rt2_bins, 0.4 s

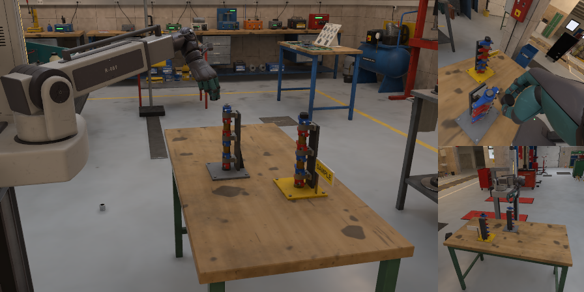R 578 287 308, 23 6 -97, 23 -97 -1, 22, tips 15 29 122, 24 66 123, 6 67 122, -8 29 64, -17 31 57. Base. Camera 271 -1123 637, 21 92 -34, 97 -23 0

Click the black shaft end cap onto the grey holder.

0 161 128 121 128 130 128 234 128 128 128 128 128 128 128 128 128 128 128 128 128 128 128 128 128 128
